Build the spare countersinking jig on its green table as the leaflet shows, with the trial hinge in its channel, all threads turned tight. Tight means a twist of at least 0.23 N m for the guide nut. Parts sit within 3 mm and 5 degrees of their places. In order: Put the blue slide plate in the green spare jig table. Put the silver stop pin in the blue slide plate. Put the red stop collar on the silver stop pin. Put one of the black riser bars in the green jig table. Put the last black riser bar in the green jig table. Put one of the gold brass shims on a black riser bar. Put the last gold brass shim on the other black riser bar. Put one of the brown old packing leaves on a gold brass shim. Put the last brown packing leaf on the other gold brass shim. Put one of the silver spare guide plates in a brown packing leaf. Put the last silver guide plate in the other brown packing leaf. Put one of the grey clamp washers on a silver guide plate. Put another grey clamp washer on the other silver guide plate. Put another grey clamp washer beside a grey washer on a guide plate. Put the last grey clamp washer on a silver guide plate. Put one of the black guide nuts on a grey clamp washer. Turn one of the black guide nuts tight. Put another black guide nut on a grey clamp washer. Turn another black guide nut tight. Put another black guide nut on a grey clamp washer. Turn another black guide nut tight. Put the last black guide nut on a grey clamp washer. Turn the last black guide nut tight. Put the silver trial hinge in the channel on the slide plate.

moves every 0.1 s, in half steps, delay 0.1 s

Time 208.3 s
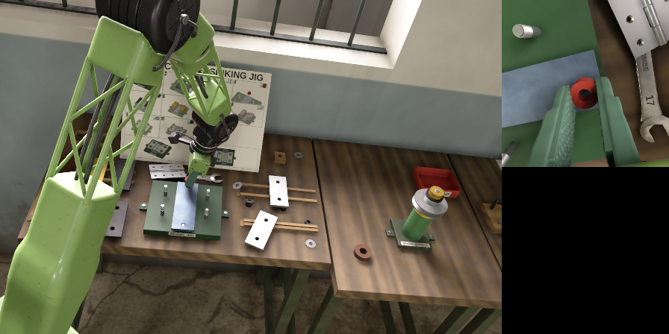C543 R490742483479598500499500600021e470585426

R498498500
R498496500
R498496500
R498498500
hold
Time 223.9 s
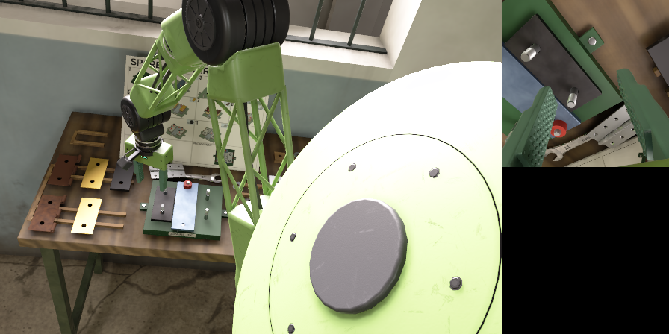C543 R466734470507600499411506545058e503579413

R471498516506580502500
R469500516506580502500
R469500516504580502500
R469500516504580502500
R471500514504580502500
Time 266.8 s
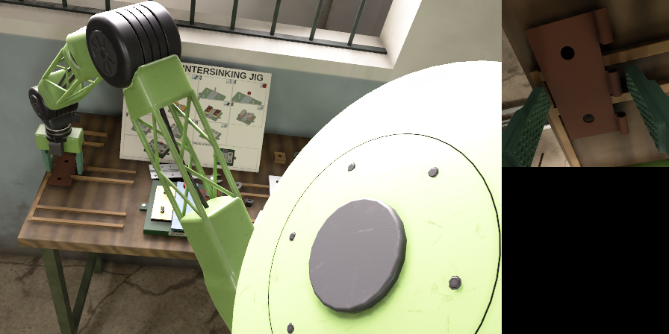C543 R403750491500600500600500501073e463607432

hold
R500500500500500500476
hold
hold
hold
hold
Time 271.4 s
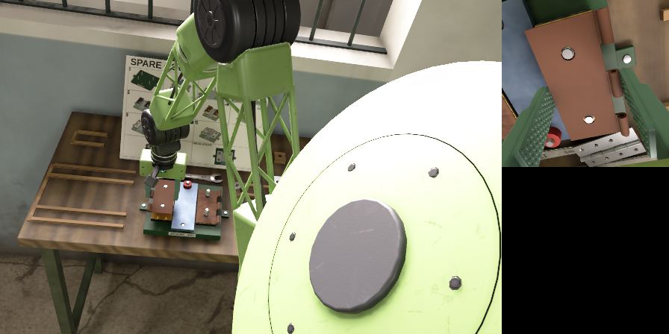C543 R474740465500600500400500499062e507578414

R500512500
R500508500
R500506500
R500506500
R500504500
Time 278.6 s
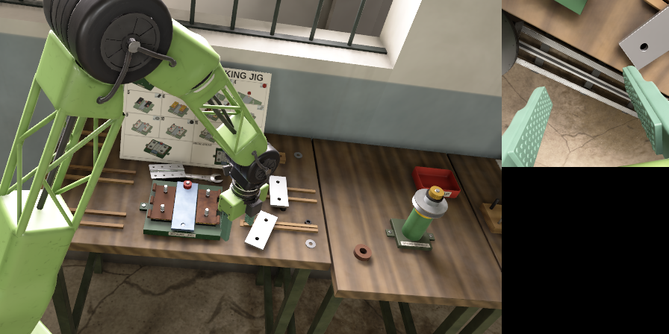C543 R523726430500600500574500568069e463574387

B494506487
hold
hold
hold
hold
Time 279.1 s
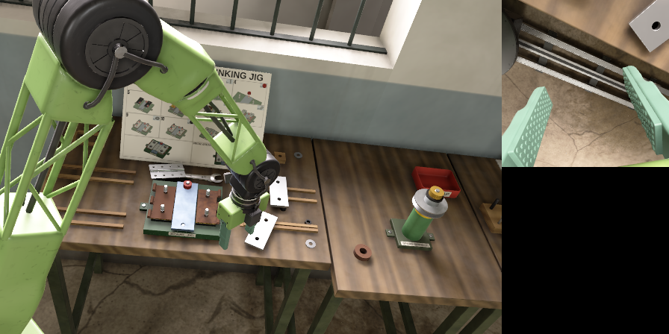C543 R523726425500600500576500565069e461573384

hold
hold
hold
R509504510500514500496
R519508521500532500500
R530514532500552500500
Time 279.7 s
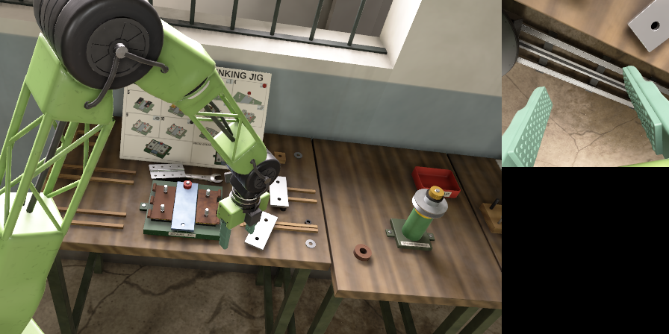C543 R524726426500600500581500559065e463575386

R536518538500566500500
R541520544500572500500
R543520546500572500500
R541516544500572500500
R534516538502570500500
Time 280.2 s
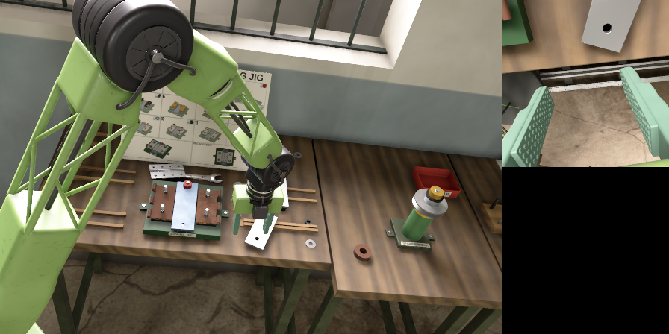C543 R533730436500600500600500508065e471580393

R526514529502558500500
R517508519500540500500
R509504510500522500500
hold
hold
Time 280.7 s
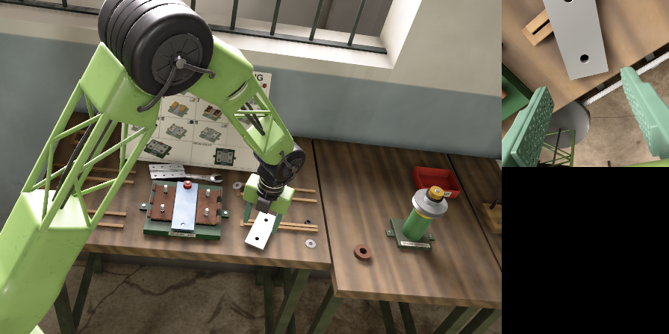C543 R539733443499600500593500463065e477584398

hold
R505510512
R509524525504500500500
R516542539506498500500
R518548541506498500500
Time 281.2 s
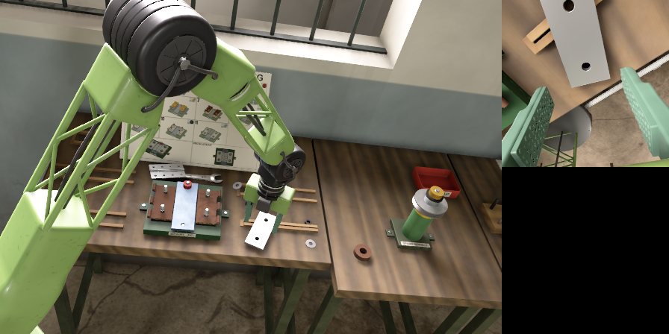C543 R540736446500600501593501463065e479585400

R514550533504500500500
R507544518
R500534506502500500500
R500528502
R500514500
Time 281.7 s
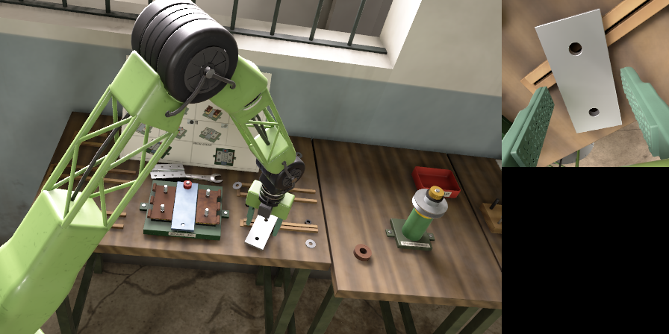C543 R543748453500600504593502464065e487592408

hold
hold
hold
R500502500500500500474
hold
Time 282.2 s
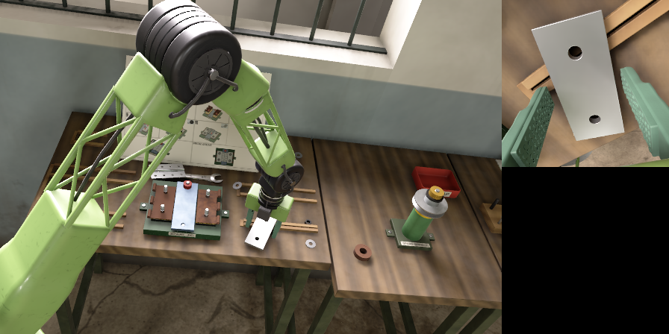C543 R543749453500600505593502464065e488593409

R500500500
hold
hold
hold
R500496500
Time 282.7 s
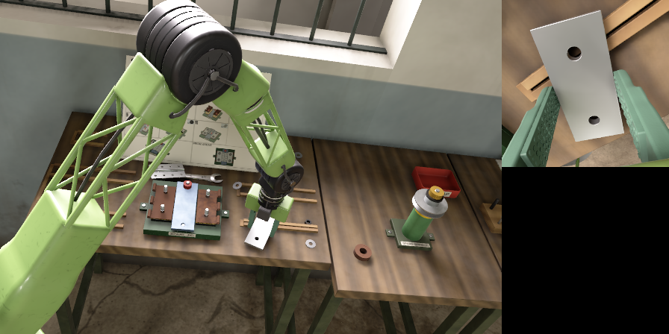C543 R543750453499600505593502464052e488593409

R500482498
R500464498
R498438500
R492422502
R467428512500494500500
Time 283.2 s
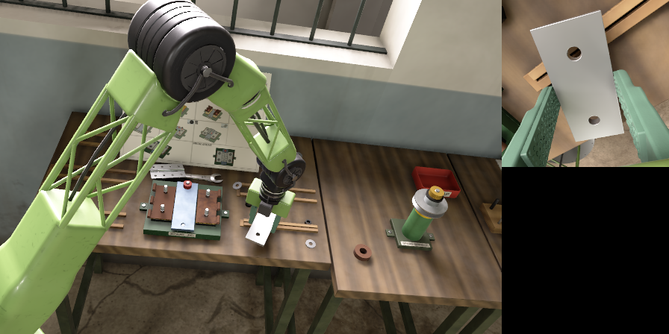C543 R543743453499600504593502464052e484590406

R437450522498488500500
R418476531498482498500
R410490531498478498500
R408498531496476500500
R410498533496474500500
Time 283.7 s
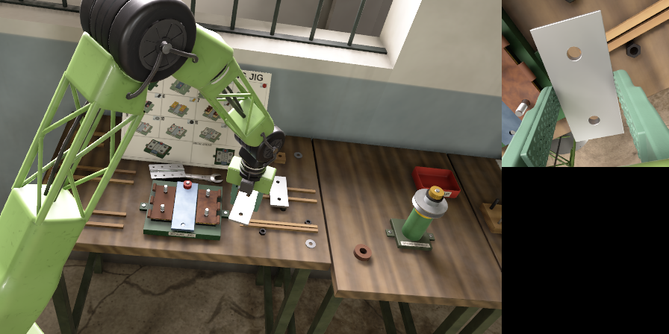C543 R526732458500600503597500475052e469582404

R416498529498474500500
R427502524498476500500
R451506515498480500500
R471508510498486500500
R488506505498492502500
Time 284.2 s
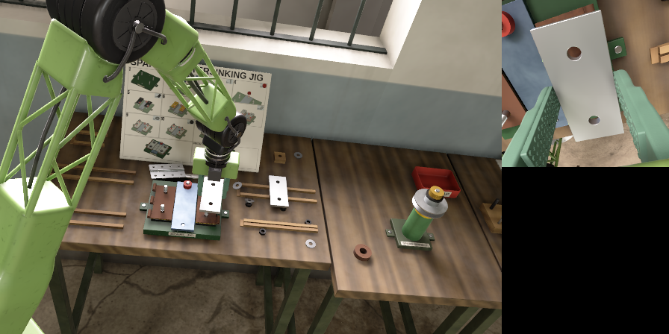C543 R506733465501600500600499497052e458580408

hold
hold
hold
R500510500
R500520500
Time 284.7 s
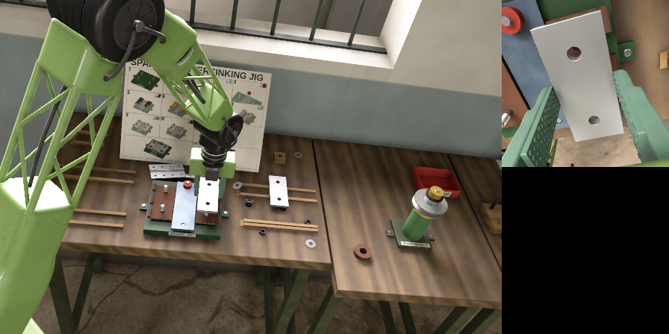C543 R505734465500600500600500501052e458580410

R500522500
R500514500
R500512500
R500514500
R500512500
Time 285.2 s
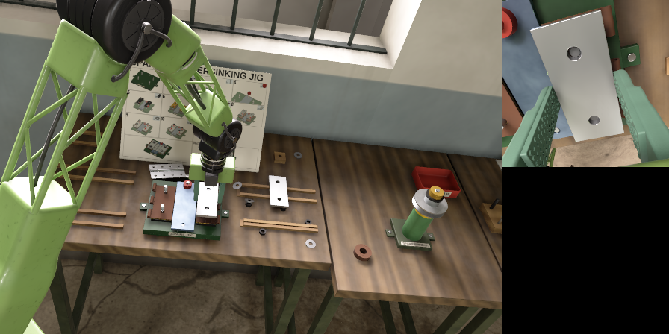C543 R505739465500600499600500501052e461583413

R500510500
R500506498
R500504498
R498504500
R498504500
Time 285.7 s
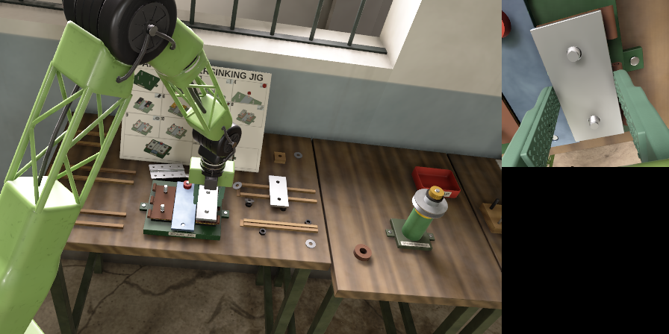C543 R505742465500600500600500501052e462584414

R500504500
R500500500
hold
hold
R500500500500500496500
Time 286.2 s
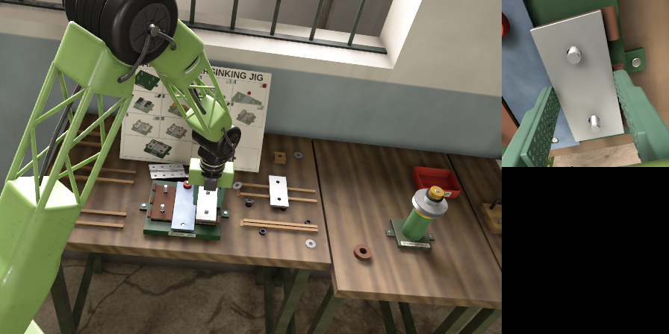C543 R504743465500600499600500501052e462584415

R500502500500500492500
R500502500
R500502500
R500502500500500500500
hold
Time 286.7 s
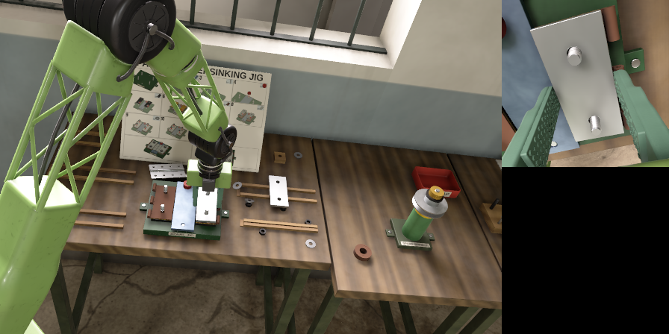C543 R505743465503600499600497501052e462584416

hold
R500502500500500500510
R500502500500500500506
hold
hold
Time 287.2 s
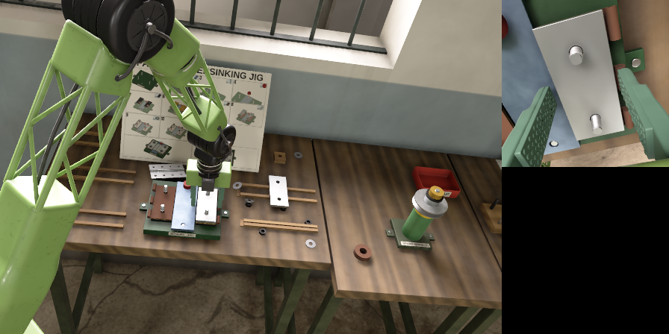C543 R504743465504600500600496501058e461584416

R500500500
R502486500
R506466502
R528452506
R555452515
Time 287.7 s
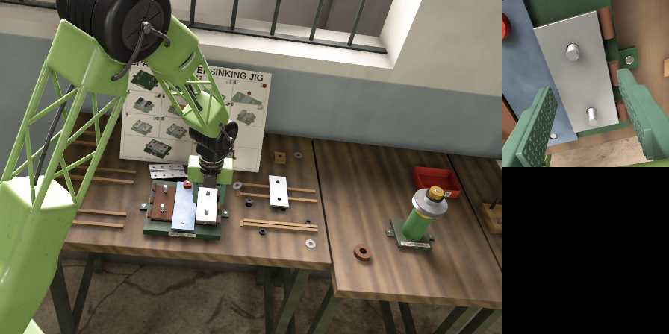C543 R506739466504600499600496501058e460583414

R581470523
R594488527
R602500528500500502500
R602502528
R604502528502500502500
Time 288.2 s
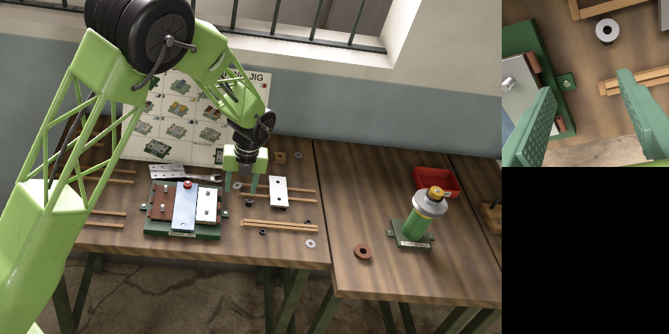C543 R529733472502600499600498501058e469586414

R602500528
R594500527500500502500
R581500523
R561502519
R539500512502500500500
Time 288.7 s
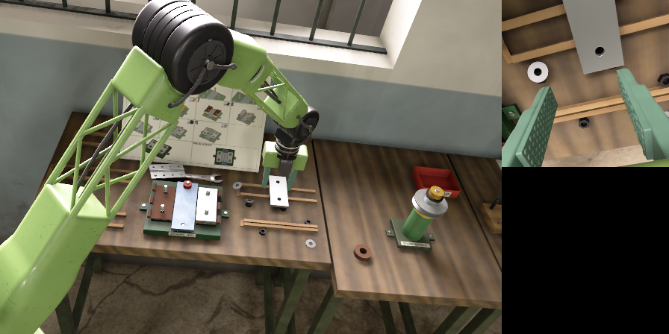C543 R553733479500600499600500501058e485597419

R518500507
R506500500
R500500500
hold
R500502502500500500507
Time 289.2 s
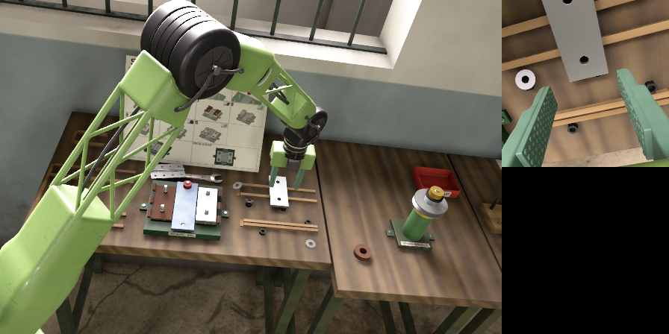C543 R557733480500600500600500501058e488599420

R499512512
R500524526
R500540540
R501548546
R500550536
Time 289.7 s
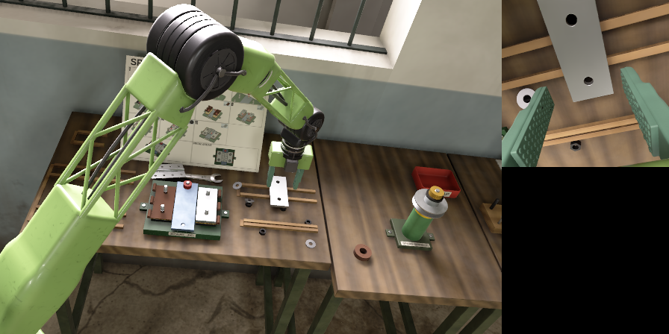C543 R556739487500600500600500501065e490602424

R499544520
R500534506
R500528502
R500514500
R500504498
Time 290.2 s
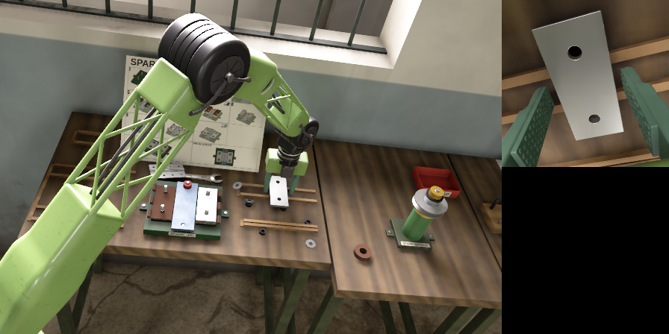C543 R556749491500600500600500501065e493609431

hold
hold
R500500500500500500474
hold
hold
hold
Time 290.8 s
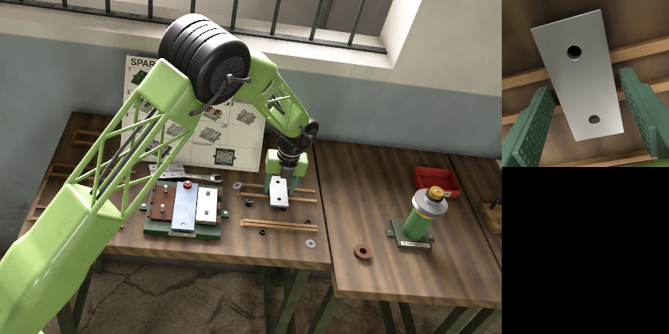C543 R556749490500600500600500501058e494609431

hold
hold
R500496500
R500480500
R498458500
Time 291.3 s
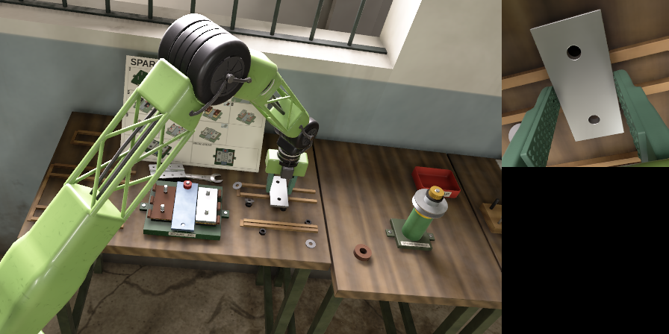C543 R556749490500600500600500501052e494609431

R492430498
R480416495
R447434483
R416464475
R398488470
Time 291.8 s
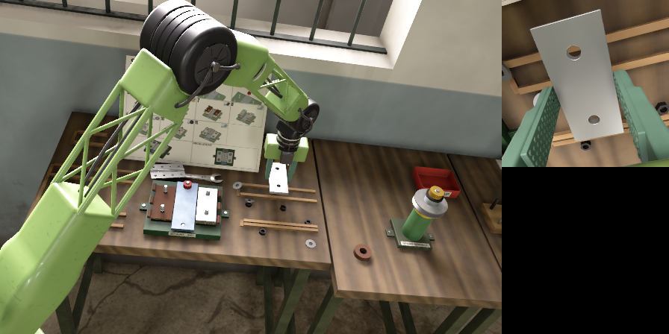C543 R551734489500600501600500501052e485600425

R396494468
R396498468
R394498470
R394498468
R396496468
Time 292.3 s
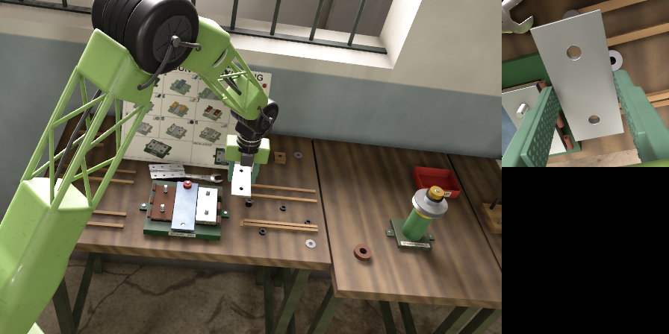C543 R524733480501600501600499501052e469588418

R396496468
R394498470
R394498468
R398498468
R404498469
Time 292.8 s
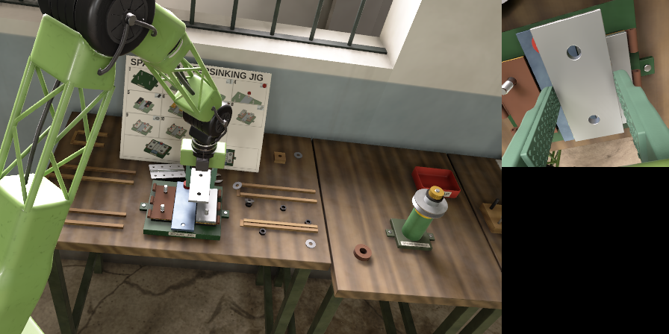C543 R496733471501600500600499501052e453580412

R412498475
R437500482
R461504488
R484504495
hold
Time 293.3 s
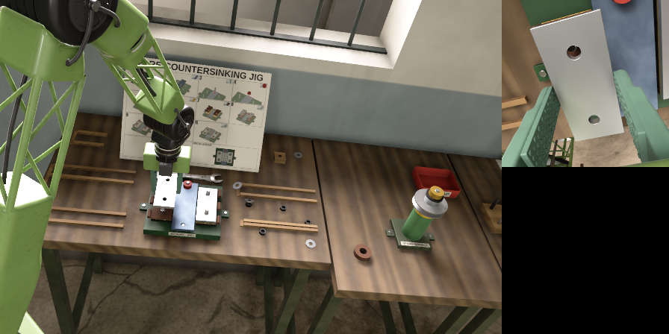C543 R476734465500600500600500501052e442575408

hold
hold
R500510500
R500520500
R500520500
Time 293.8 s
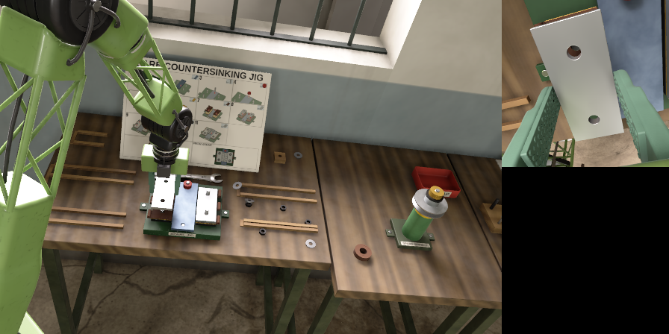C543 R476735465500600500600500501052e442576409

R500514500
R500512500
R500514500
R500512500
R500510500
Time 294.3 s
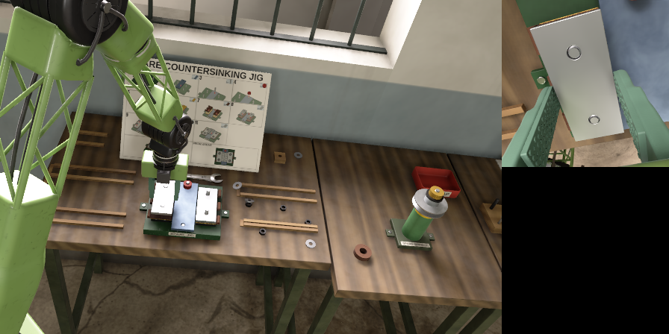C543 R476740465500600500600500501052e445578413

R500506500
R500504500
R500504500
R500504500
hold
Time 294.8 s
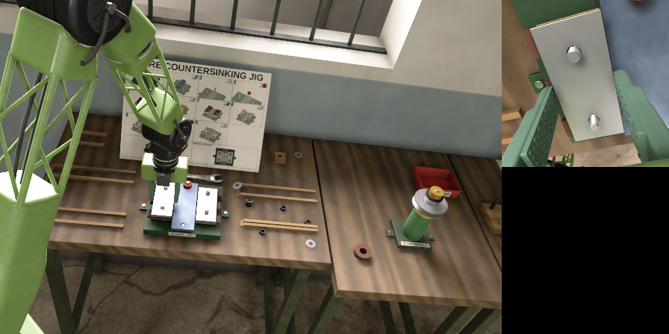C543 R476742465500600500600500501052e446579415

hold
hold
R500500500500500504500
R500502500500500506500
R500504500
R500502500500500502500
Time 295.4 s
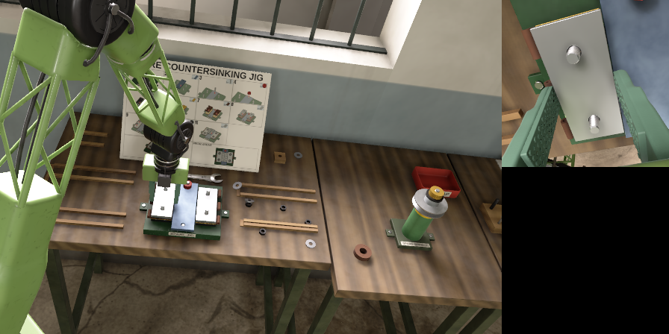C543 R476743465498600500600502501052e447580415

R500500500
hold
hold
R500500500
R500502500500500500510
R500502500500500500506
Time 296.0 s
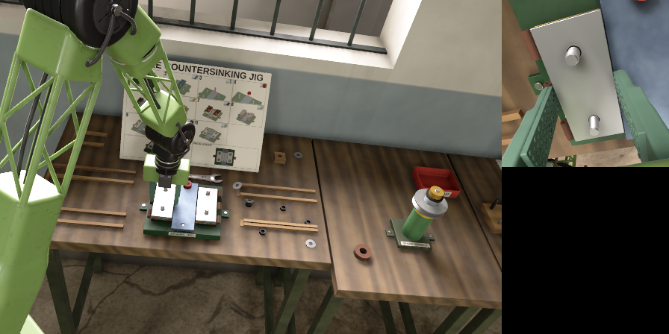C543 R476743465497600500600503501052e448580416

hold
hold
R500502500
R500488500
R504470502
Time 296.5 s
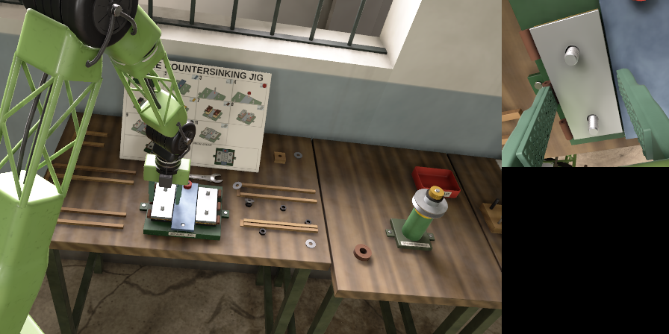C543 R476743465497600500600503501058e448580416

R524454505
R548454507
R575470514500502500500
R589488517500504498500
R597500518500506498500
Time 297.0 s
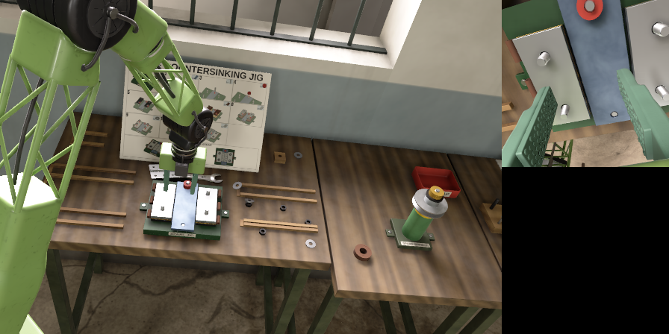C543 R488734467497600500600503500058e449578410

R597500516500506498500
R599500518500508498500
R599502518500508498500
R597502516500508496500
R595500517500508496500
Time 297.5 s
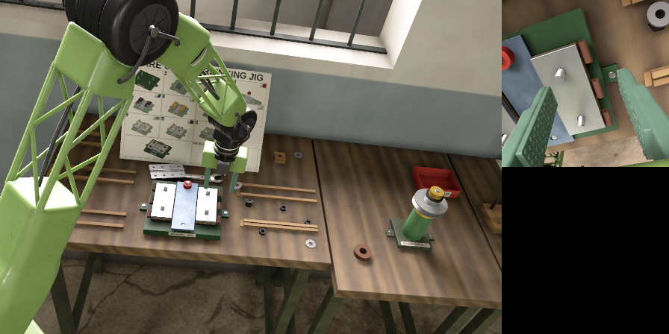C543 R514734473498600500600502493058e463584414

R589500517500508498500
R577502514500508498500
R555504511
R532506506500504496500
R516506503
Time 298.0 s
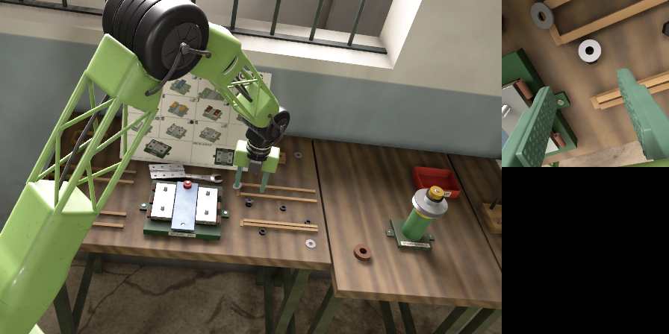C543 R533734476499600500599501487058e475590417

hold
hold
hold
R500504502494500502477
R500510502488500503500
R502518506480500503500
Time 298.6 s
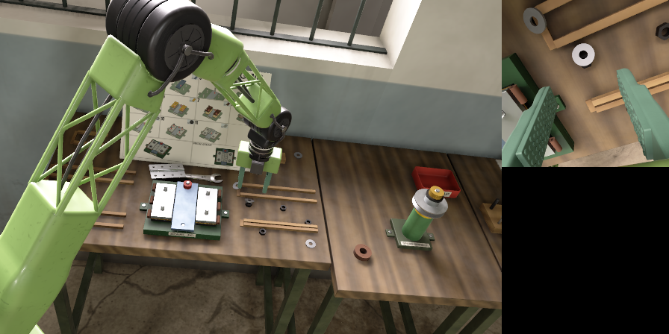C543 R535735477500600497599500486055e476592420

R500522506474500503500
R501526510470500506500
R501524510466500506500
R503524510466500506500
R503526510466500506500
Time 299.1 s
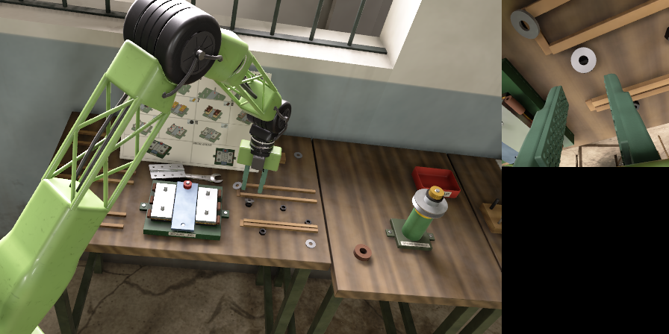C543 R535740478496597475599501486035e480601431

R502528506468500506500
R500530502472500506500
R498532494480500503500
R497530490488500503500
R497522488
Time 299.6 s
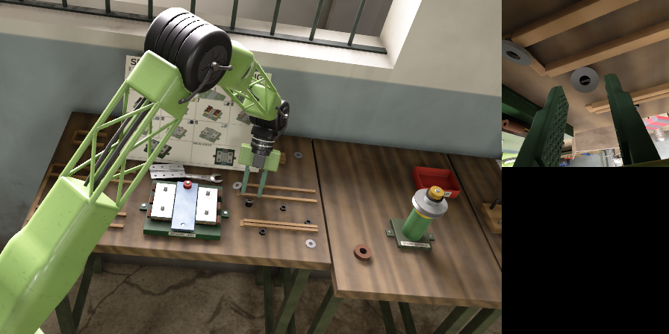C543 R535748480492587451599501486035e486614445

R500514492
R500508494
R500508496
hold
hold
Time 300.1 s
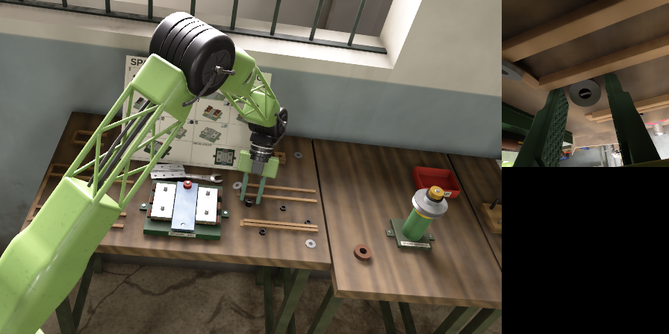C543 R535752478491586449599502486035e488616446

hold
R500502500500500500488
hold
hold
hold
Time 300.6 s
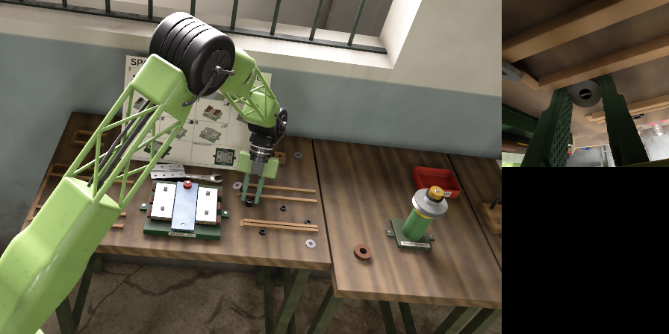C543 R535752477491586449599502486027e488617446

R500496502
R500484506500500500495
R501464510
R500438508
R498420502
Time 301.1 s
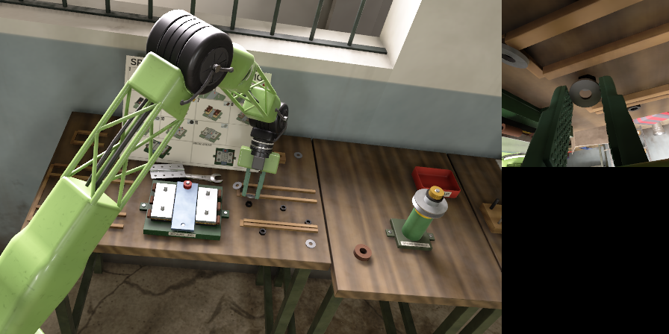C543 R535747479491586449599502486027e487615445

R482416497504500500500
R462424496510500497500
R432454494516500497500
R409486493522500497500
R401502494524500497500
